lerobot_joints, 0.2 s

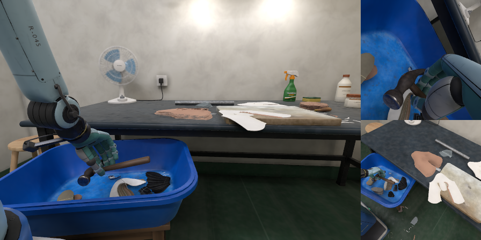R joints -6 -32 77 115 13 -22 -38, 643 21 574, 13 -31 -94, 92 40 0, 10, tips 22 46 145, 25 74 149, 5 73 148, -15 70 144, -33 72 130. Camera 155 -288 865, 97 9 -23, 9 -100 -1
{"j1.pos": -6.5, "j2.pos": -31.9, "j3.pos": 76.9, "j4.pos": 115.4, "j5.pos": 13.4, "j6.pos": -21.8, "j7.pos": -37.9, "grip.pos": 9, "thumb_x.pos": 21.6, "thumb_y.pos": 46.0, "thumb_z.pos": 145.5, "index_x.pos": 25.3, "index_y.pos": 74.3, "index_z.pos": 149.4, "middle_x.pos": 5.0, "middle_y.pos": 73.5, "middle_z.pos": 148.3, "ring_x.pos": -15.1, "ring_y.pos": 69.8, "ring_z.pos": 144.3, "little_x.pos": -32.6, "little_y.pos": 72.5, "little_z.pos": 129.9}

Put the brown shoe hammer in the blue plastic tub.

{"j1.pos": -6.6, "j2.pos": -31.6, "j3.pos": 79.7, "j4.pos": 113.6, "j5.pos": 10.8, "j6.pos": -23.2, "j7.pos": -35.7, "grip.pos": 0, "thumb_x.pos": 20.8, "thumb_y.pos": 78.2, "thumb_z.pos": 129.4, "index_x.pos": 24.3, "index_y.pos": 50.2, "index_z.pos": 140.1, "middle_x.pos": 5.5, "middle_y.pos": 65.0, "middle_z.pos": 144.1, "ring_x.pos": -14.3, "ring_y.pos": 66.6, "ring_z.pos": 143.3, "little_x.pos": -32.5, "little_y.pos": 72.8, "little_z.pos": 130.0}
